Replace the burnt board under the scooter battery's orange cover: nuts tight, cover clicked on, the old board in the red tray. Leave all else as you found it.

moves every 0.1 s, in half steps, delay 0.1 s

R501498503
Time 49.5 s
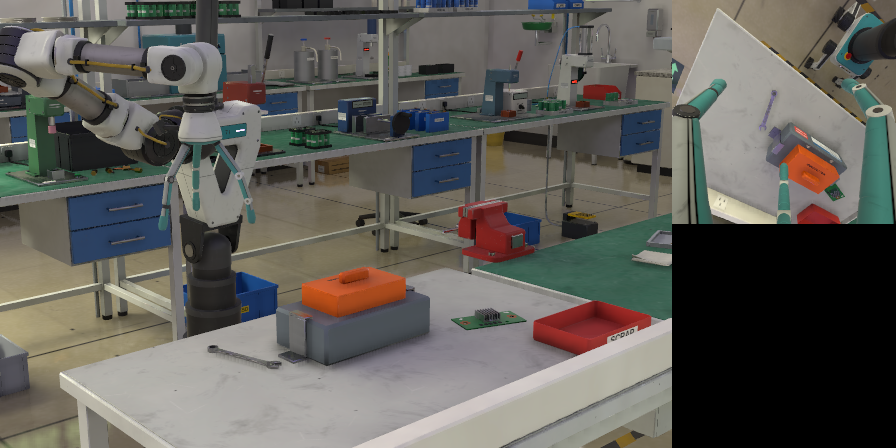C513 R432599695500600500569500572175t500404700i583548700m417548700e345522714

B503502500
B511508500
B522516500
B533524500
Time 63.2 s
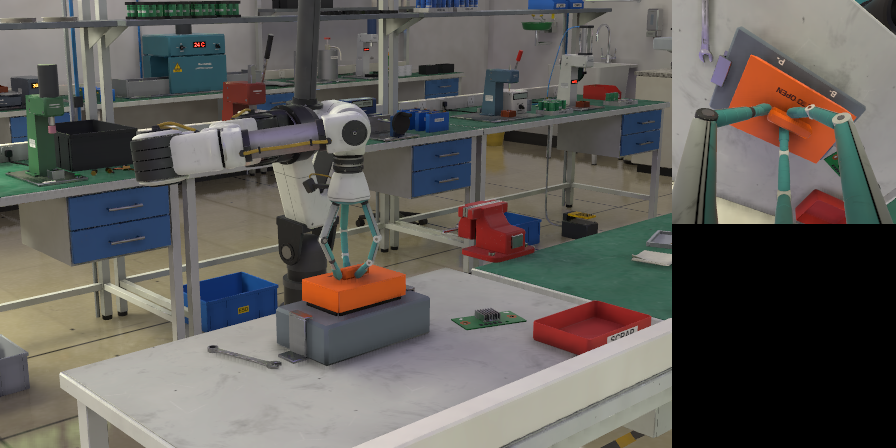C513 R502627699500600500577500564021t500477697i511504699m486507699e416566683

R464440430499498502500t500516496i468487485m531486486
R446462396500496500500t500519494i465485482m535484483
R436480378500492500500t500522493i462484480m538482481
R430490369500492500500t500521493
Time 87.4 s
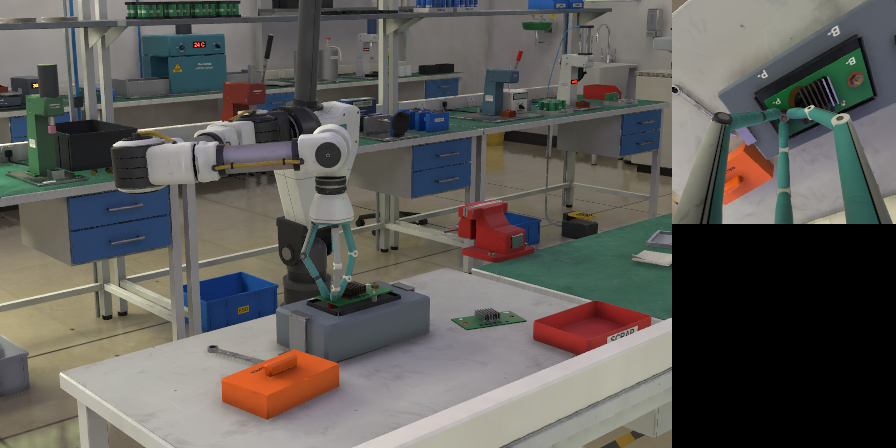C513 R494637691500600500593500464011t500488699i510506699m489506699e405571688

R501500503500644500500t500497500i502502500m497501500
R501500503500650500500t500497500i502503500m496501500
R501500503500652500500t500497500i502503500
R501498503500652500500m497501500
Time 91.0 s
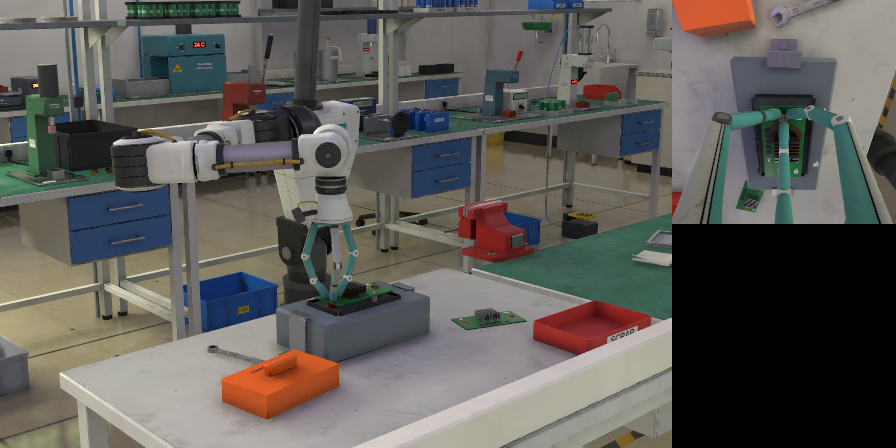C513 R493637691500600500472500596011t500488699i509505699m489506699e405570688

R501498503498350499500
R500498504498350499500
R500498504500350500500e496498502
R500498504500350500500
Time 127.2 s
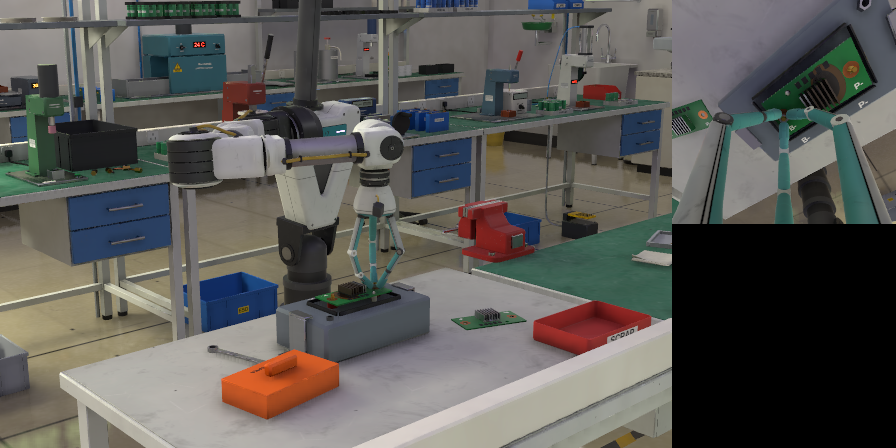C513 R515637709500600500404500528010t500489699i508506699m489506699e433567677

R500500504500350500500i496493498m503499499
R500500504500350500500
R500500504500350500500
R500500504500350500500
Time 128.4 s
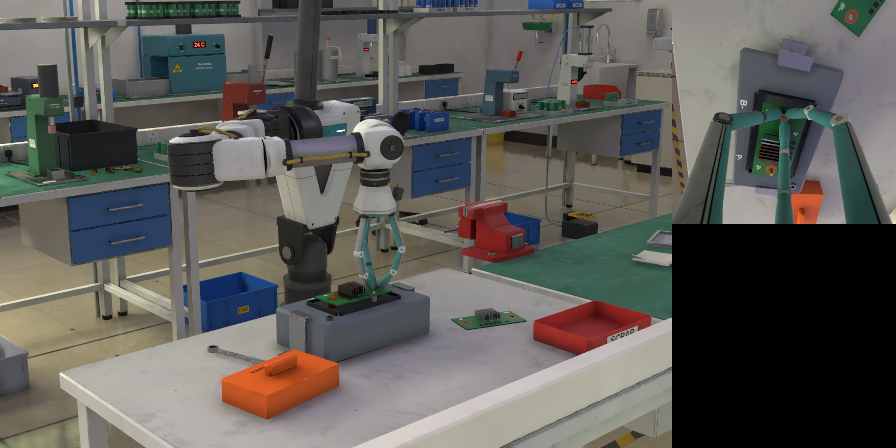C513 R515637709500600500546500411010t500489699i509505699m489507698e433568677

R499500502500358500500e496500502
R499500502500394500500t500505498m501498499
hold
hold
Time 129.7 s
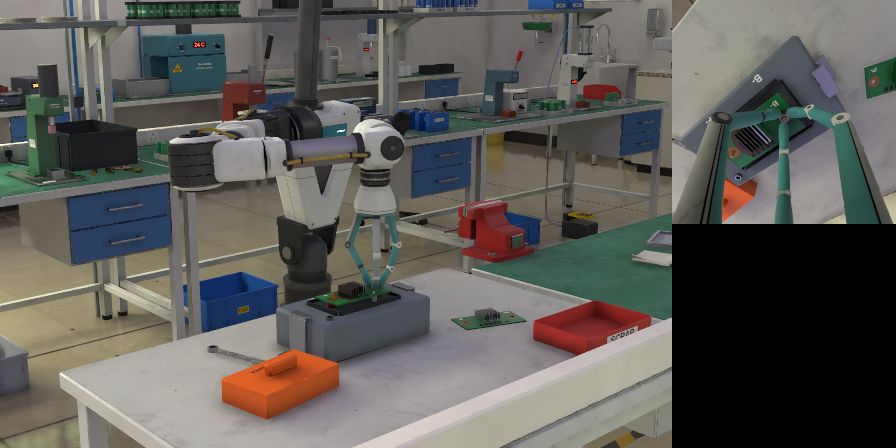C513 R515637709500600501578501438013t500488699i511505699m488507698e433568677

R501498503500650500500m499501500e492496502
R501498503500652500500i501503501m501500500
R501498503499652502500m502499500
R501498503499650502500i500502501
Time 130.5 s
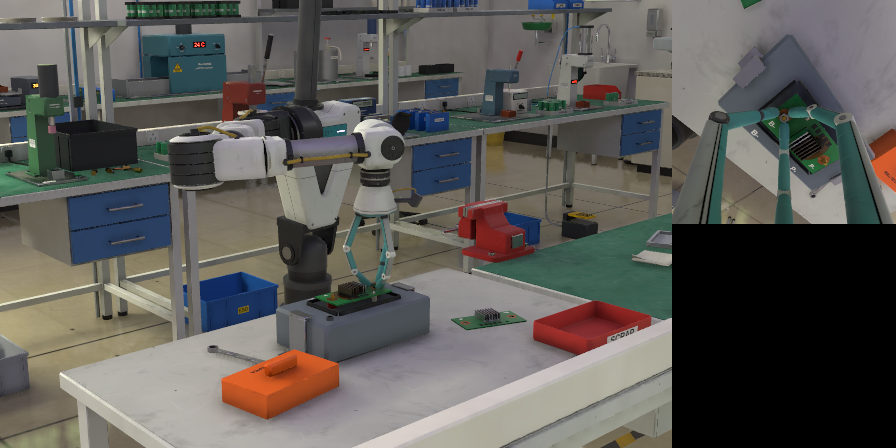C513 R515637709500600501434500425016t500485699i512507699m488507698e433568677

R499498502500650500500
R501498503499650502500
R500498504499650502500i501501501
R500498504499650502500e493498500
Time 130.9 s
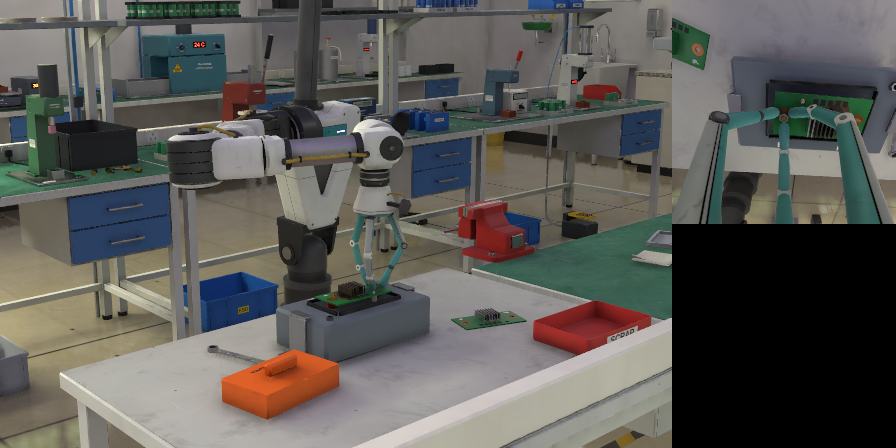C513 R515637709500600500400500497016t500485699i512508699m488507698e433567677

R501498503500650500500
R501498503500650500500
R501498503500650500500e492496502
R501498503500650500500
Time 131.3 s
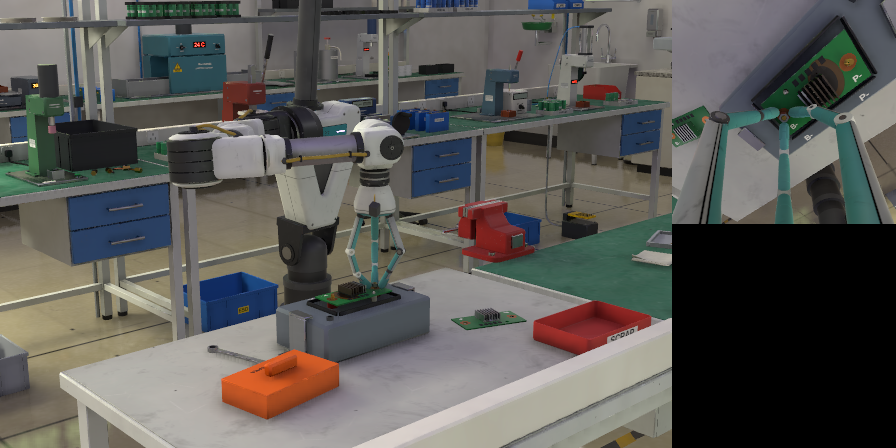C513 R515637709500600500429500570016t500485699i513507700m488507698e432567678

R500498504500650500500
R500498504500650500500
R501498503500650500500e496498502
R501498503500650500500
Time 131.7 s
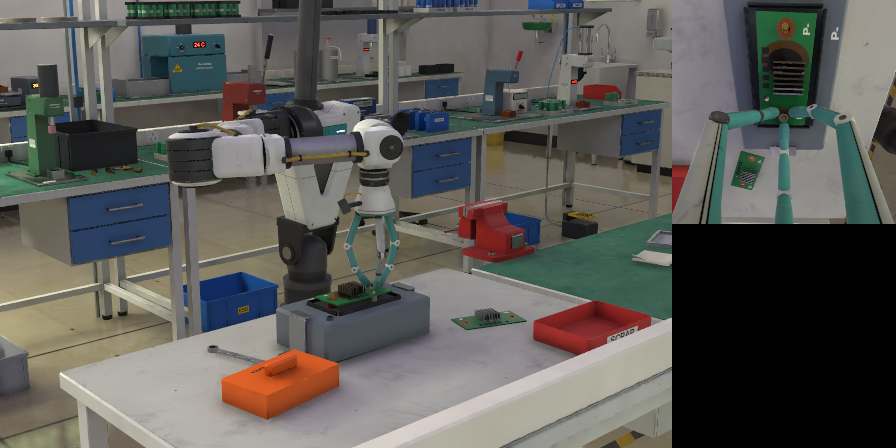C513 R515637709500600500492500600017t500485699i513508700m488507698e432566678

R501498503500650500500
R501498503500642500500t500502500i498498500m500500501e496496502
R501498503500604500500t500504500i495497500m502499501
R501498503500560500500t500504500m502498501
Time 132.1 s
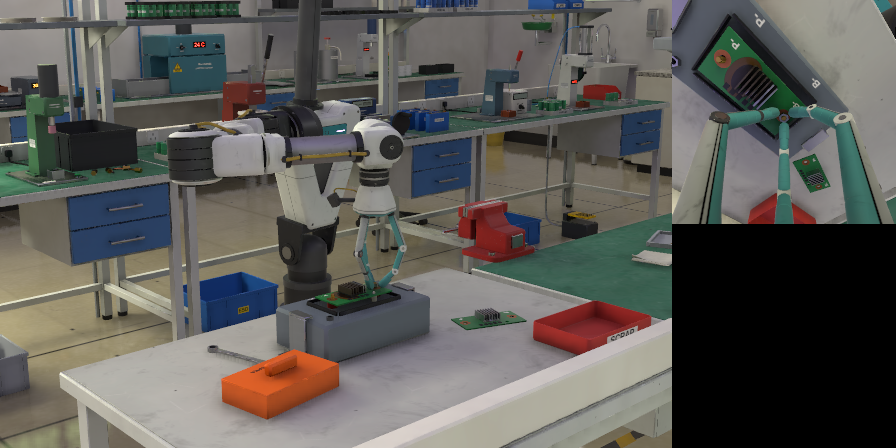C513 R515637709500600500565500576015t500486699i512507700m488507699e432566678

Rt500504500i495497499m503498500
R501500503500500500500t500499500i499500499m504497500
R501500503500456500500t500502499i496499498m502499499
R501500503500412500500t500506498i491496497m507496497
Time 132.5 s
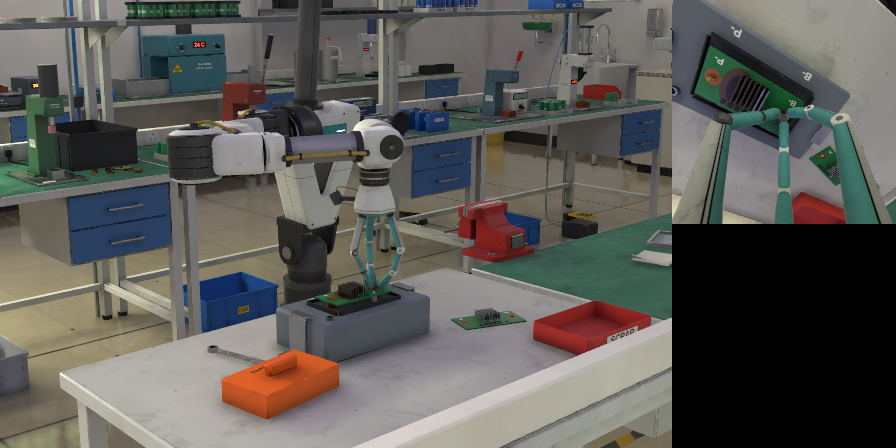C513 R515637709500600500574500567011t500488699i510505700m490505700e432565678

R499498502500376500500i492496498m505498498
R499498502500358500500t500505498i495495498e492500502
R501498503500352500500t500504499
R501498503500350500500i494494498m506498498
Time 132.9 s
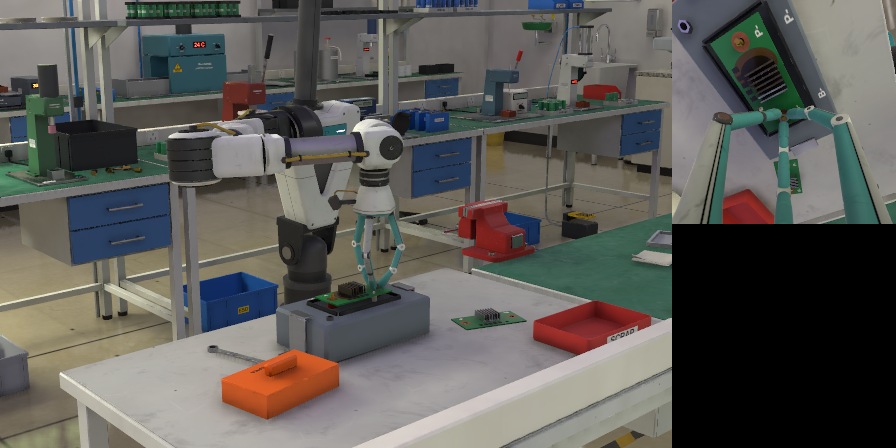C513 R515637709500600500513500599010t500489699i509506700m490506699e432566678

R501498503498350499500t500505499m507497498
R501498503498350499500i493494497
R501498503498350499500e494506501
R501498503500350500500t500505498m507497497
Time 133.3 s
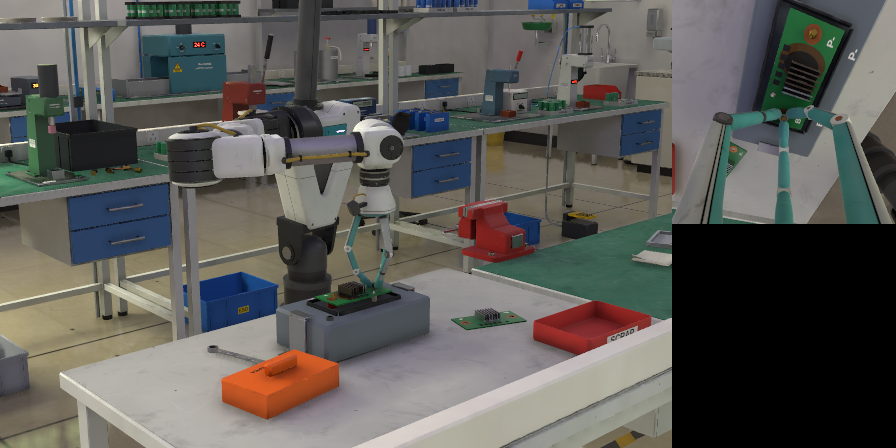C513 R515637709500600500437500578009t500489699i509505700m490506699e432567678

R501498503500350500500
R501498503500350500500e490502501
R500498504498350499500
R500498504498350499500
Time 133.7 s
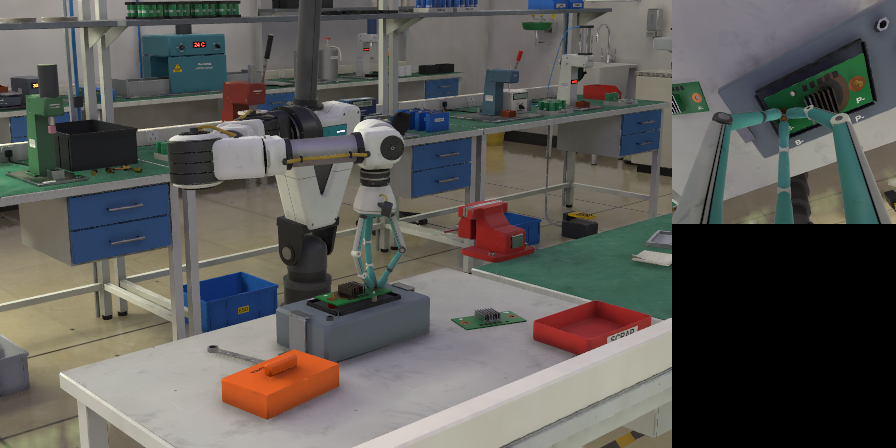C513 R515637709500600500400500508009t500489699i510505700m490506699e433567678

R500498504500350500500
R501498503500350500500e490504501
R501498503500350500500
R501498503500350500500
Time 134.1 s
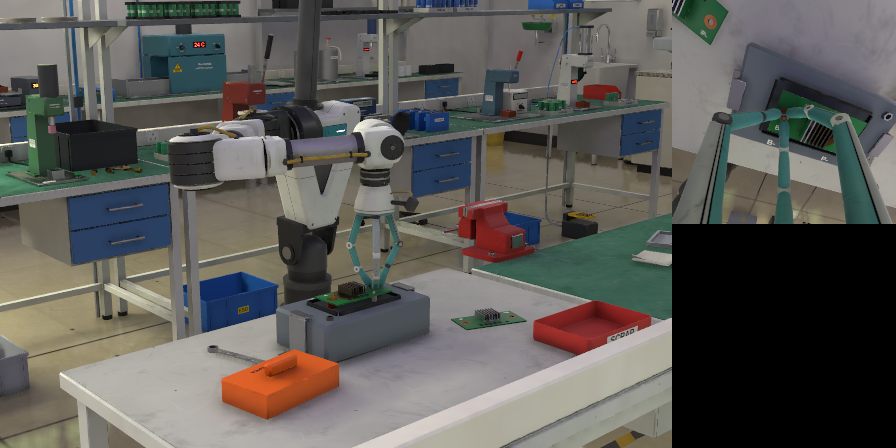C513 R515637709500600500426500433009t500489699i510505700m491506699e433567677

R501498503500350500500
R501498503500350500500e490504501
R501498503500350500500
R500498504500350500500
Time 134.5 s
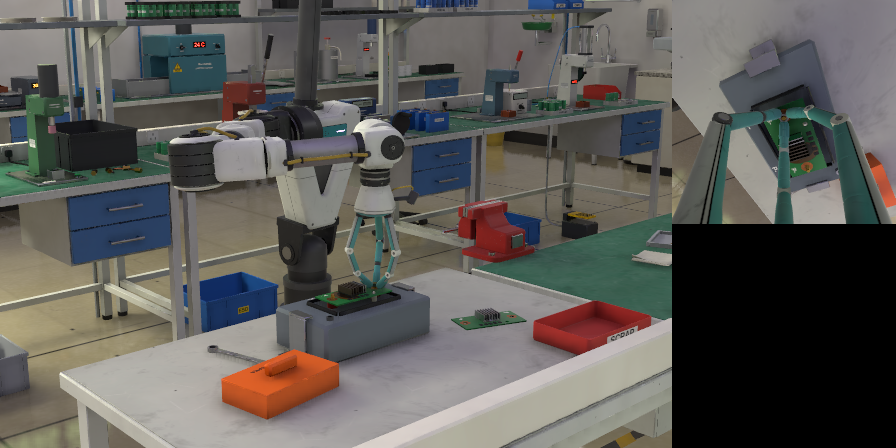C513 R515637709500600500497500400009t500489699i510505700m490506699e433568677

R500500504500350500500e490504501
R500500504500350500500
R501498503500350500500
R501498503500358500500
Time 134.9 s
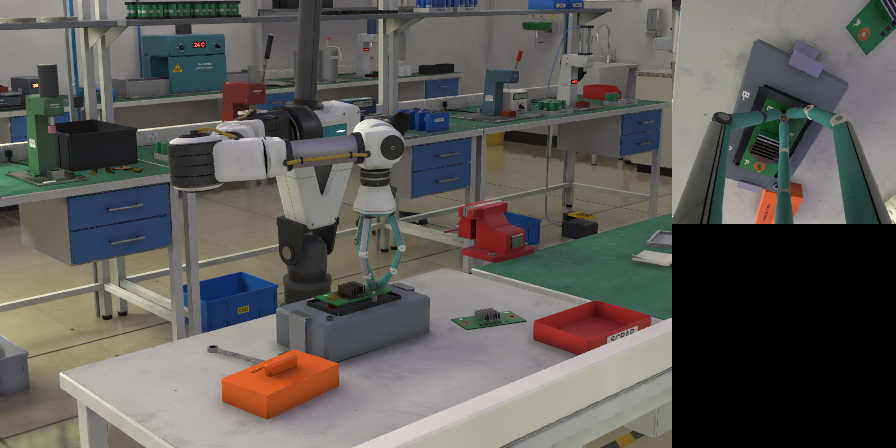C513 R515637709500600500563500422009t500489699i510505700m490506699e433568677

R501498503500396500500e490504501
R499498502500440500500
Rt500504499i494495498m505498499
R501498503500492500500i495496498m504498499
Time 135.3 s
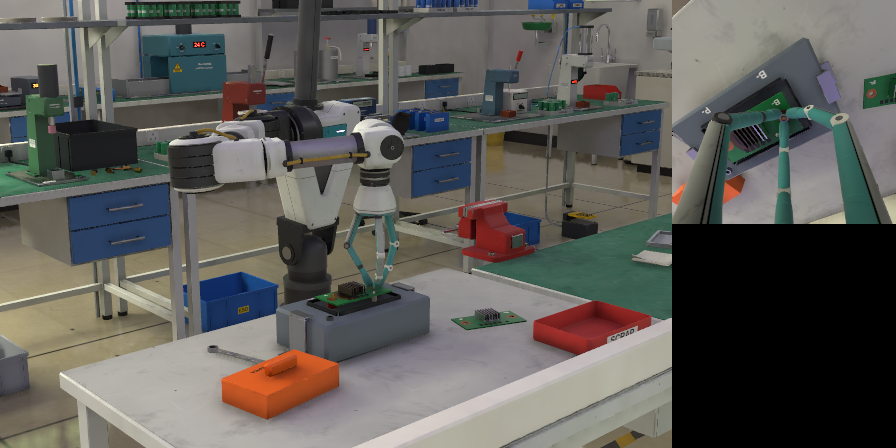C513 R515637709500600500594500467009t500489699i510505700m490506699e433569677

hold
hold
Rt500503499i496496498m503498499
R501500503500508500500t500501500i498499500m501499500
R499500502500546500500t500499500i501500500m500501500
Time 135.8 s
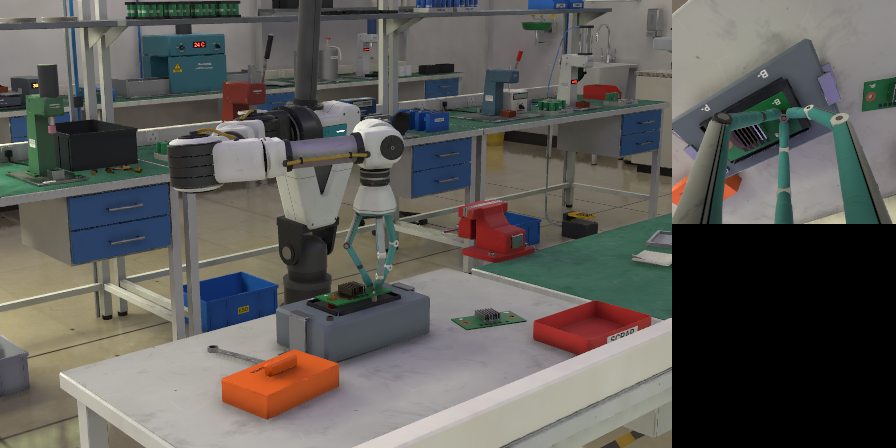C513 R515637709500600500595500468010t500489699i510505700m490506699e433569677

R499498502500590500500t500499500i501501500m499501500
R499498502500624500500t500498500i502501500m498501500e489496502
R500498504499642502500t500497500i502502500m497501500
R500498504499646502500t500497500i503503500
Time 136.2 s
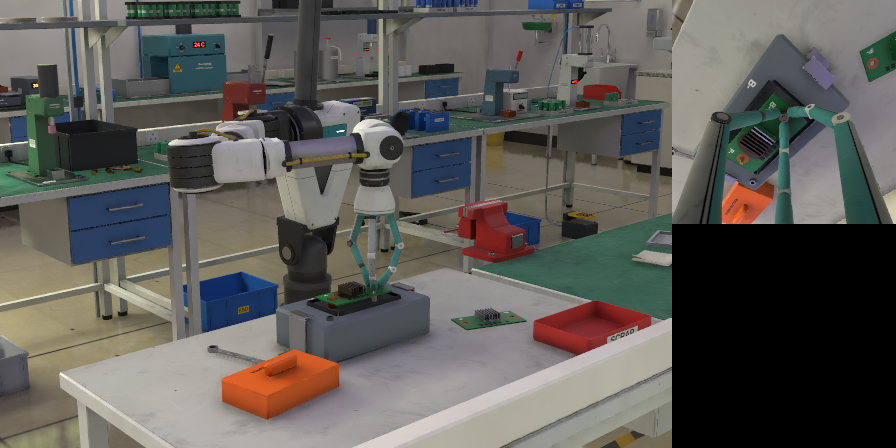C513 R515637709500600501571500429014t500487699i512505700m488507699e432569677

R501498503500648500500m498501500
R501498503500650500500i502502500e492498502
R501498503500650500500
R501498503500650500500
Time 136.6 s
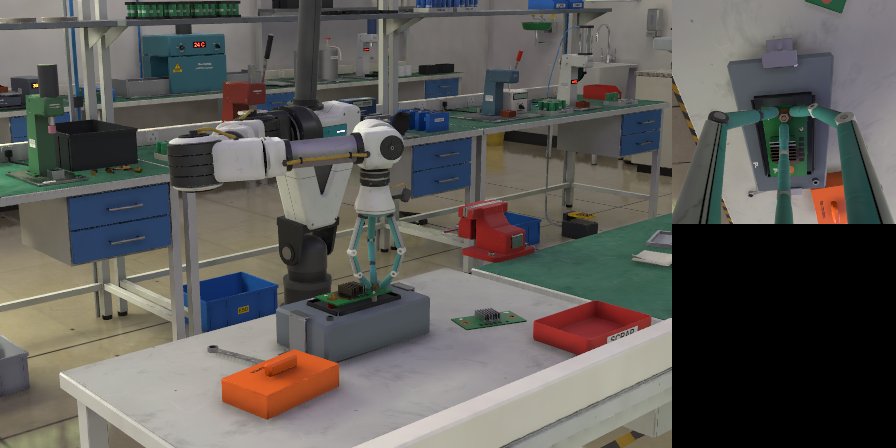C513 R515637709500600500498500400020t500484699i515508700m486508700e433568677

R501498503500650500500e493496503
R501498503500650500500
R500498504500650500500
R500498504499650502500
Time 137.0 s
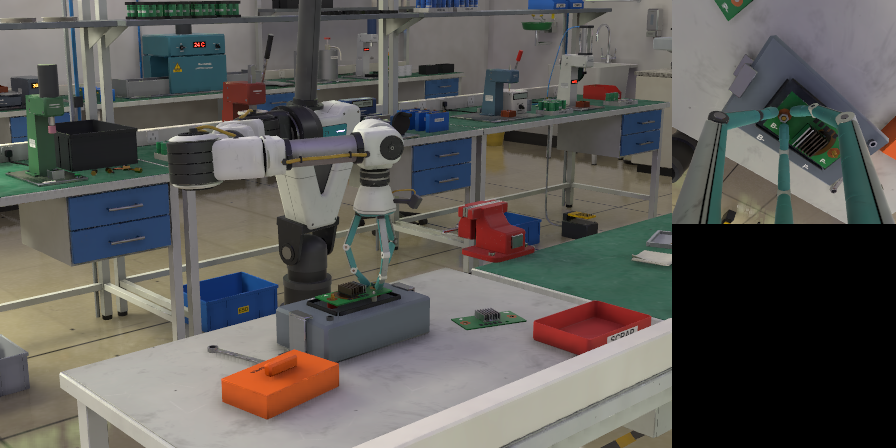C513 R515637709500600501420501440020t500484699i515508700m486508699e432567678

R501498503499650502500e497496501
R499498502499650502500
R501498503500650500500
R499498502500650500500
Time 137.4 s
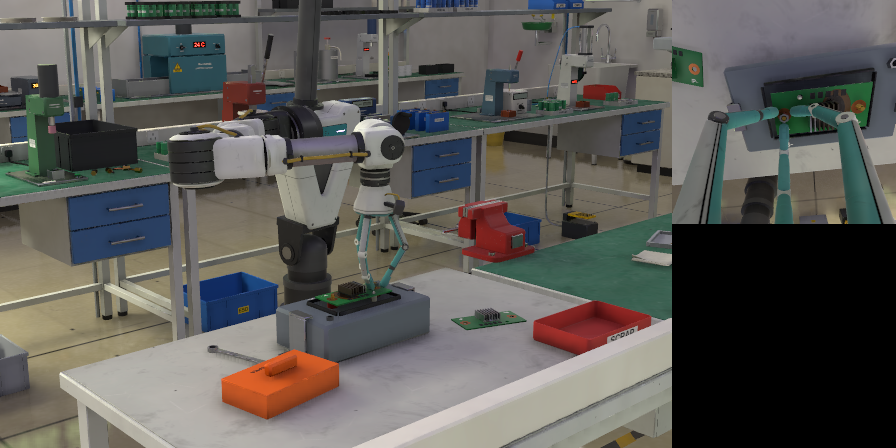C513 R515637709500600500401500517020t500484699i515508700m486508699e433567678

R500498504500650500500e492496502
R501498503500650500500
R501496503500650500500
R501496503500650500500
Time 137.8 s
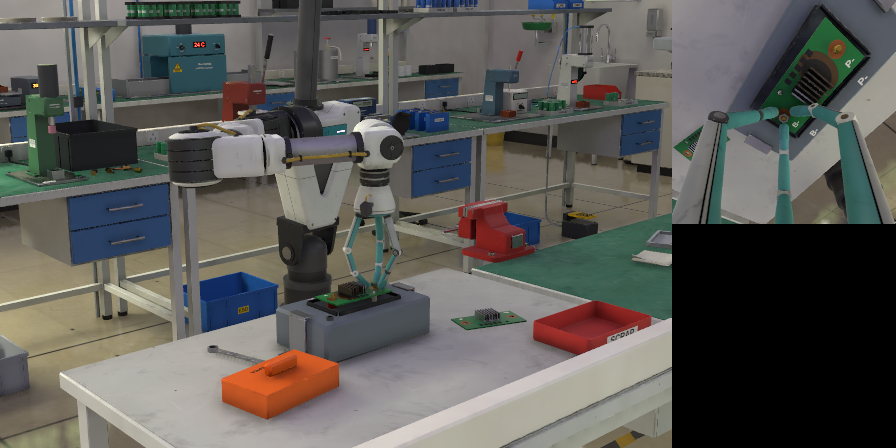C513 R515637709500600500436500577020t500484699i515508700m486508699e432566678

R501496503500650500500e492496502
R500498504500650500500t500499500
R501498503500650500500
R500498504502650501500
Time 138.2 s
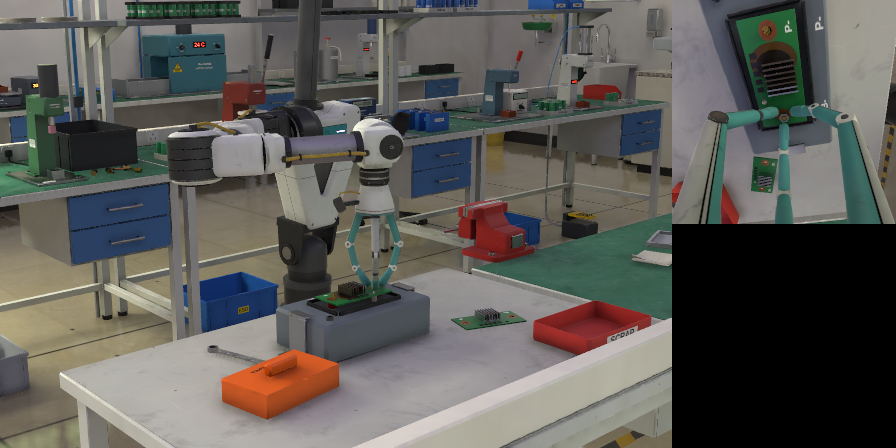C513 R515637709500600500522500598021t500483699i515508700m486508699e432566678

R501498503502642501500t500503500i497499500m502499500e496496502
R501498503500604500500t500505500i495497500m504497500
R501498503500560500500
Rt500505500i495497500m504497500
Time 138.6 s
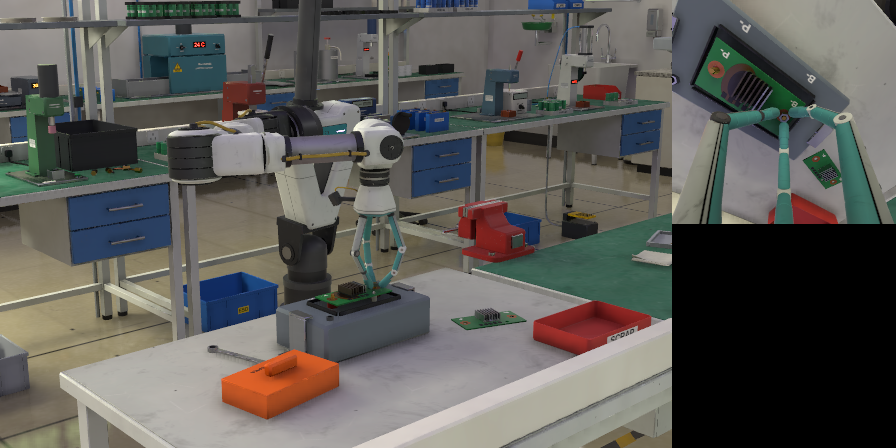C513 R515637709500600500575500566012t500487699i511506700m489506700e432565678

R501498503500500500500t500505500i495497500m505498500
R501498503500456500500t500501499i498499499m502499499
R501498503500412500500t500505498i492496497m507496497
R501498503500376500500i492495496m508496496
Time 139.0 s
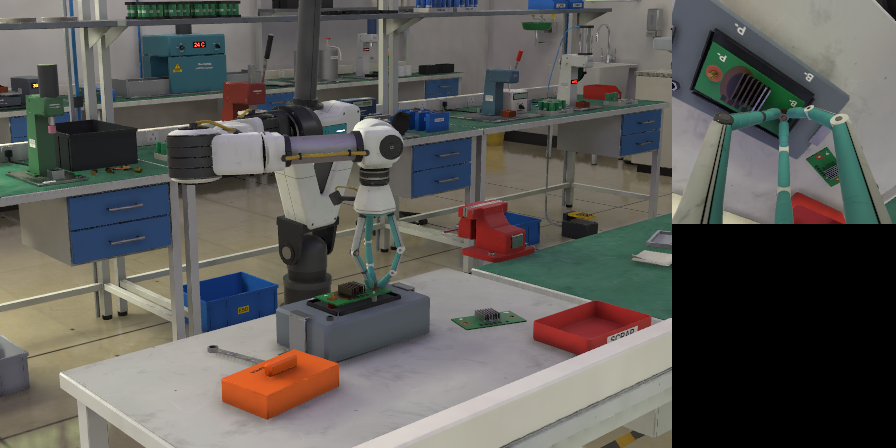C513 R515637709500600500570499572011t500488700i510506700m490505700e432565678

R501498503500358500500i493495497e493506500
R501498503498352499500t500505498
R501498503498350499500
R501496503498350499500m507497498e494502501
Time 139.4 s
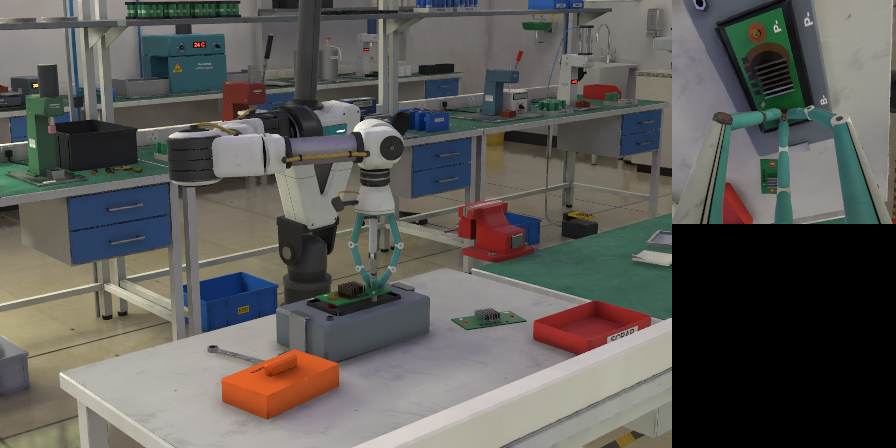C513 R515637709500600501503499600009t500489699i509506700m490505699e432566678

R501496503498350499500
R501496503498350499500
R500498504500350500500
R500498504500350500500e490502501
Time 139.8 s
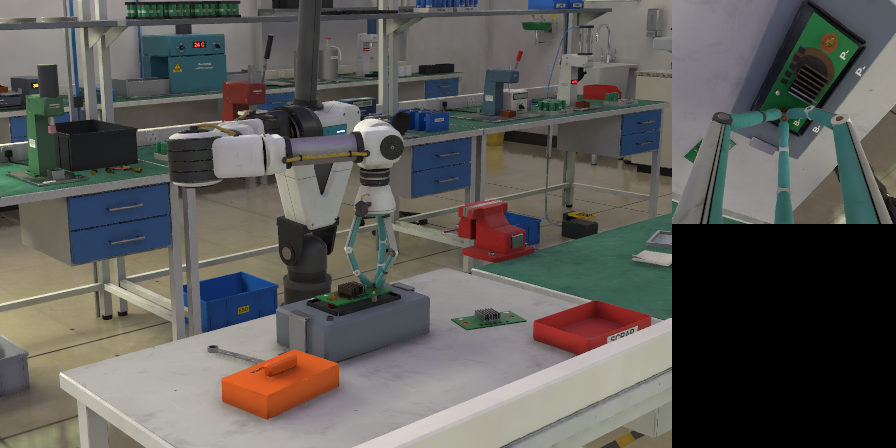C513 R515637709500600500429500571009t500489699i509506700m490505700e433566678

R501498503500350500500
R501498503498350499500
R501498503498350499500
R501498503498350499500e490506501
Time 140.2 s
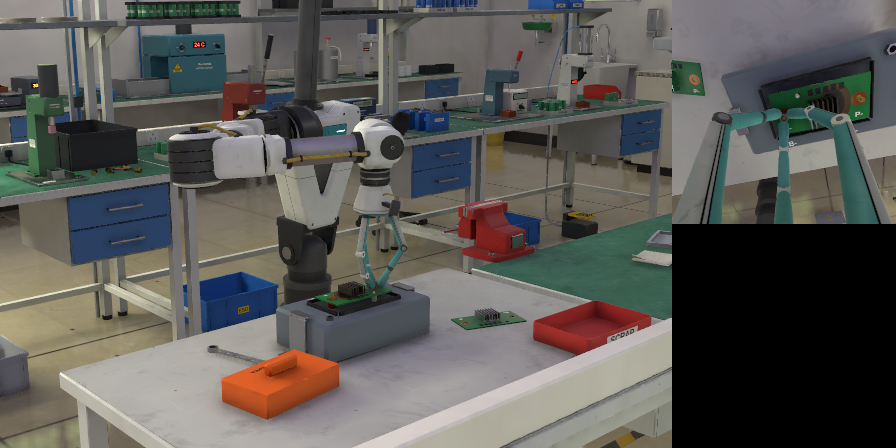C513 R515637709500600500401500488009t500489699i509506700m490505700e433567678

R501498503500350500500i494494497
R501498503500350500500
R501498503500350500500e490504501
R501498503500350500500
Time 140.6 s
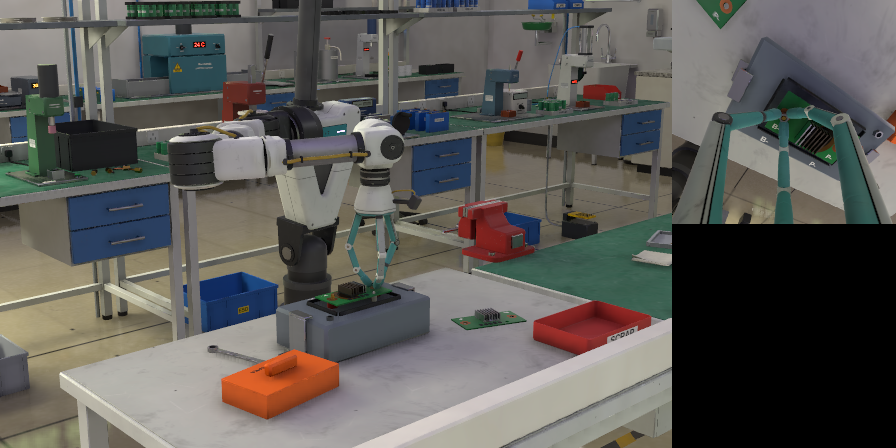C513 R515637709500600500441500420009t500489699i509505699m490505700e433568677

R500498504500350500500
R501498503500350500500e490504501
R501498503500350500500
R501498503500350500500
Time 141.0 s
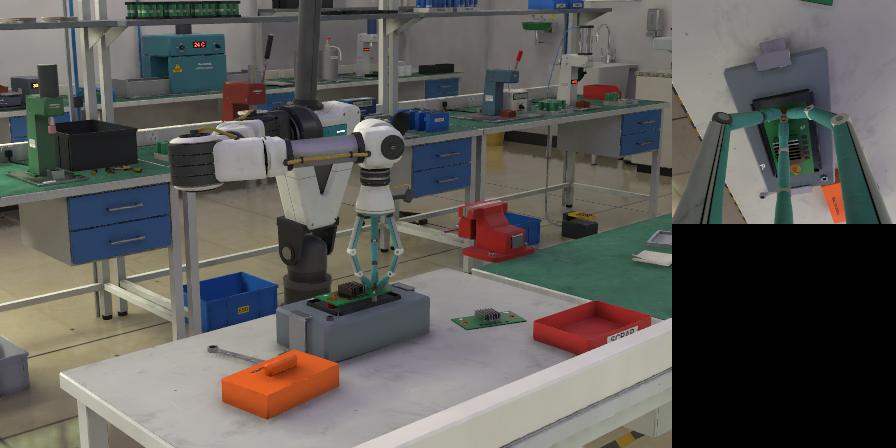C513 R515637709500600500507500400009t500489699i510505699m490505700e433568677

R500498504500350500500e490504501
R501498503500350500500
R501498503500358500500
R501498503500396500500
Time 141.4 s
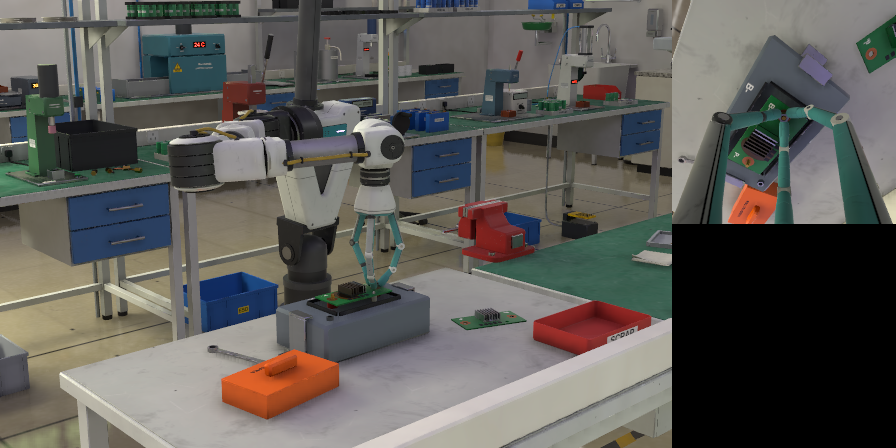C513 R515637709500600500577500437009t500489699i510505699m491506700e433568677

R501498503500440500500i492497497
hold
hold
hold
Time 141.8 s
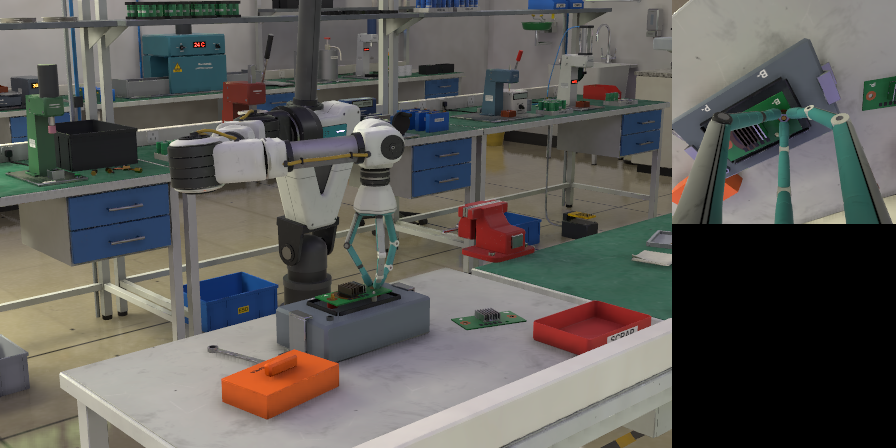C513 R515637709500600500595500468009t500489699i510505699m491506700e433569677

hold
R498488503
R501478503500502500500t500504499m506495497
R508470503500520500500
R518468502500542500500e508482498
